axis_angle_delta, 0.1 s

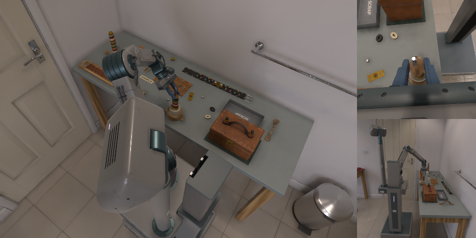R 256 -378 181, -63 -3 -78, -4 100 0, 26. Base. Camera -203 275 1118, 31 -47 -82, -81 -59 3

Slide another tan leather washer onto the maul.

position: 0.0 0.0 -1.2; rotation: -0.38 -0.91 0.19 0.3; gripper: 1.6
base: 0.0 0.0 0.0
